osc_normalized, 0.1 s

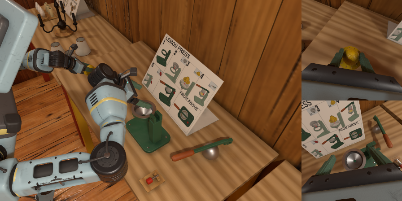R 614 -101 223, 70 -11 -70, -16 -99 0, 104. L 526 352 86, 73 19 -65, 25 -97 0, 49. Base. Camera 301 -733 927, 33 61 -72, 87 -49 0

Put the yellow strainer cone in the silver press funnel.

[-0.010, -0.025, 0.154, -0.001, -0.004, 0.014, -0.78, 0.016, -0.126, 0.091, 0.000, 0.000, -0.080, 0.29, 0.000, 0.000, 0.000]
